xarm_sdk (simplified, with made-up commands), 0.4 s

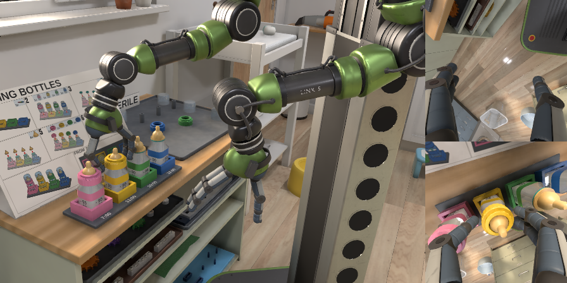R 493 -37 112, -16 -11 -98, -80 -57 19, 60, tips 0 -39 145, 12 38 147, -12 38 147. L 258 220 119, 30 0 -95, -95 0 -30, 126, tips 0 75 145, 12 -74 147, -12 -74 147. Base. Camera 429 911 592, -18 -89 -41, -98 17 5
right.set_servo_cartesian([493.3, -36.9, 111.8, 168.8, 0.1, -54.7])
right.set_gripper_position(406)
right.move_thumb(0.0, -39.1, 145.1)
right.move_index(11.5, 38.3, 147.2)
right.move_middle(-11.5, 38.2, 146.8)
left.set_servo_cartesian([258.1, 219.6, 118.9, -162.4, -0.1, -90.2])
left.set_gripper_position(850)
left.move_thumb(0.0, 75.2, 145.4)
left.move_index(11.5, -74.1, 146.5)
left.move_middle(-11.5, -74.1, 146.5)
base.move(0.0, 0.0, 0.0)

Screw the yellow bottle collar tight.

right.set_servo_cartesian([491.1, -35.8, 112.1, 168.7, 0.2, -9.9])
right.set_gripper_position(409)
right.move_thumb(0.0, -39.4, 145.2)
right.move_index(11.5, 39.1, 147.2)
right.move_middle(-11.5, 38.6, 146.8)
left.set_servo_cartesian([258.2, 219.5, 118.9, -162.4, -0.1, -90.2])
base.move(-0.1, 0.0, 0.0)
